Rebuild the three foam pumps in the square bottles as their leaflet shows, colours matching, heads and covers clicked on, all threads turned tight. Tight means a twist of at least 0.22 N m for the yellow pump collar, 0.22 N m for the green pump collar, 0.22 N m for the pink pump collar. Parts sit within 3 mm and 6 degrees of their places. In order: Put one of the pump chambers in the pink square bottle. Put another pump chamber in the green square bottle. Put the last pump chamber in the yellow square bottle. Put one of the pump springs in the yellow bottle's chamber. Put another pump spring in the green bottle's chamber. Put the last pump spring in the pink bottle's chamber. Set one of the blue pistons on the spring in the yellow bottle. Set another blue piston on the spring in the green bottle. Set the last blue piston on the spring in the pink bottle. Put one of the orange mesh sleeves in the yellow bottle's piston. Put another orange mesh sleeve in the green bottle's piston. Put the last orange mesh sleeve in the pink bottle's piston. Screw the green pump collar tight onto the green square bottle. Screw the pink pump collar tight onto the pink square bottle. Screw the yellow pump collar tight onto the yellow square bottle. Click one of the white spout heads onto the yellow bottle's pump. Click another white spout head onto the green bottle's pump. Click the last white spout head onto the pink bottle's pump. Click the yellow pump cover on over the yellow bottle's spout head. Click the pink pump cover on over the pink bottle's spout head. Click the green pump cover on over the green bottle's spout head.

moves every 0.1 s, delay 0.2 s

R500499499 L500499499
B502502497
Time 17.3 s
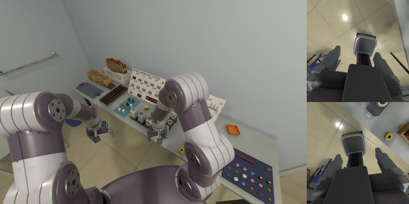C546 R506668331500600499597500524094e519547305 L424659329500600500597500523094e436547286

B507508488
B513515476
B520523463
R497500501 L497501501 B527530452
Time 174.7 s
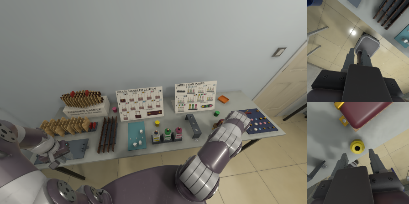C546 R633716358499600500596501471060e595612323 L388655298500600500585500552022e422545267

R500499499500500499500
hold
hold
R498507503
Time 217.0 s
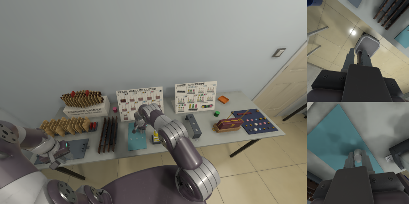C546 R474720371499600500596500472023e497607335 L389656297500600500585500552022e424546267

R523457496500496499500
R530457496499496499500
R535460496499495499500
R540464495499494499500
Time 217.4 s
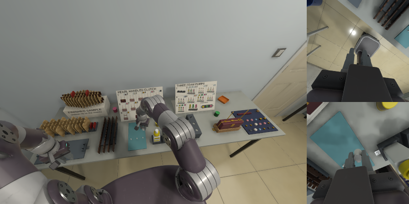C546 R480705371499600501597501476023e501594334 L389656297500600500585500552022e424546267

R542467495499493499500
R544469494499493499500
R546471494500493499500
R548474493500493499500
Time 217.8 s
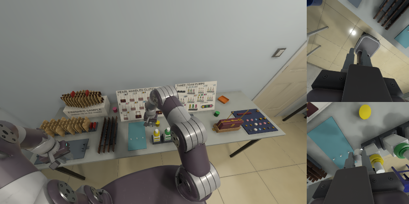C546 R499689369499600500599501486023e514575331 L389655297500600500585500552022e424546267

R549476493499493499500
R550479494499492499500
R551482494500492499500
R552485493500492499500
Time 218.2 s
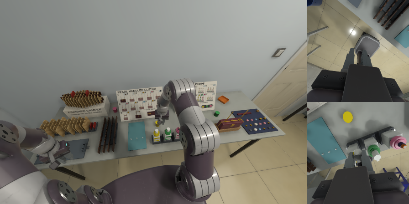C546 R516680367499600500600501495023e523567328 L389655298500600500585500552022e424546267

R552488493500492499500
R552497493499492499500
R549506493499492499500
R535514495500495499500
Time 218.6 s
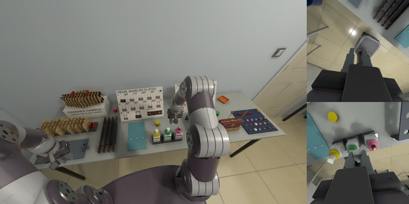C546 R539675364499600500600501509023e539560324 L389655298500600500585500552022e423546267

R519518497500497499500
R507513498
hold
hold
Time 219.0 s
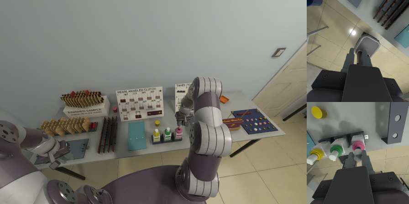C546 R549681363499600499599501514023e545564327 L389655298500600500585500552022e423546267

hold
hold
hold
R501503496
